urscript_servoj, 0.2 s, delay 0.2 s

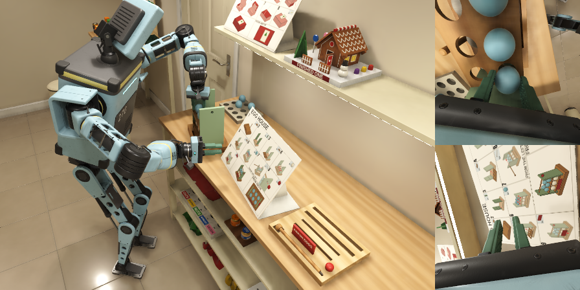R joints 102 40 -121 120 -29 -70 28, 548 -121 165, 96 29 -4, -4 0 -100, 20. L joints 130 41 -115 120 99 -84 -16, 397 211 170, 0 18 -98, -100 1 1, 42. Torso joints 478. Base. Camera 693 -1254 999, -11 81 -58, 99 14 1
servoj([1.7803, 0.7048, -2.1120, 2.0996, -0.5133, -1.2298, 0.4910]) # right
rq_move(210) # right
servoj([2.2751, 0.7116, -2.0099, 2.0966, 1.7210, -1.4612, -0.2849]) # left
rq_move(157) # left
set_torso([0.478])
set_base([0.000, 0.000, 0.0000])

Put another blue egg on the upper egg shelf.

rq_move(211) # right
servoj([2.2545, 0.7116, -2.0179, 2.0998, 1.6969, -1.4474, -0.2760]) # left
rq_move(164) # left
